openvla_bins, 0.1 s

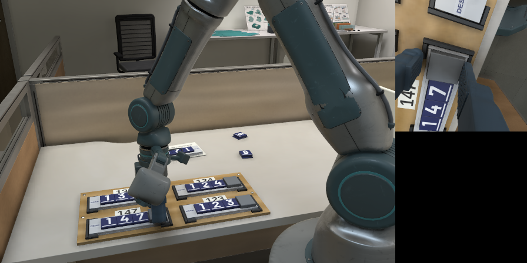R -91 197 840, 3 96 28, 25 26 -93, 52. Base. Camera 532, 0 -93 -38

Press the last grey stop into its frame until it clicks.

128 128 128 128 128 128 148 128 128 128
